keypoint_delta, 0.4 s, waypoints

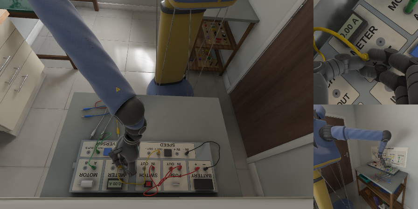R -94 743 119, -23 89 -39, -60 19 78, 0, tips 0 -12 160, 15 12 161, -15 0 157. Base. Camera 793, 7 86 51, 100 -8 0

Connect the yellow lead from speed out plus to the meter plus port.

R492508488520514525514512532t500517489i500481487m500493495 B500500500
